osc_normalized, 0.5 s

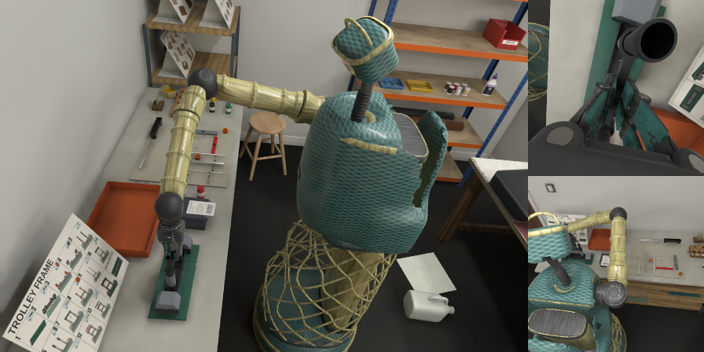R 623 262 162, 0 0 -100, 100 1 0, 11. Base. Camera 399 1040 1223, -5 -75 -65, -99 -2 10

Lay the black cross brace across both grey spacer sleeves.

[0.000, 0.000, -0.003, 0.005, 0.000, 0.000, 0.46, 0.000, 0.000, 0.000]
